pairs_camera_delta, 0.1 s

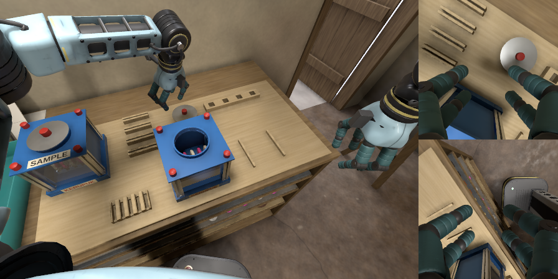R 304 32 412, 0 59 81, -13 80 -58, 36, tips 18 -26 131, 19 26 131, -19 26 131, -19 -26 131. L -127 -131 600, -21 44 87, 62 -64 46, 47, tips 19 31 131, 19 -32 131, -19 -31 131, -19 31 131. Base. Head 7 54. Camera 1457, 0 -59 -81

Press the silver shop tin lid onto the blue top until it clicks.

R: position x=+0 y=+0 z=+1 rotation rx=-0.1 ry=+0.0 rz=+0.0 grip=+1 thumb thumb_x=+0 thumb_y=+1 thumb_z=+0 index index_x=+0 index_y=+0 index_z=+0 middle middle_x=+0 middle_y=+0 middle_z=-1 ring ring_x=+0 ring_y=+0 ring_z=+0 | L: position x=+13 y=-26 z=+51 rotation rx=+3.8 ry=+11.2 rz=+20.3 grip=-2 thumb thumb_x=+0 thumb_y=+0 thumb_z=+0 index index_x=+0 index_y=+1 index_z=+0 middle middle_x=+0 middle_y=+0 middle_z=+0 ring ring_x=+0 ring_y=+0 ring_z=+0 | base forward=+0 left=+0 turn_left=+0.0
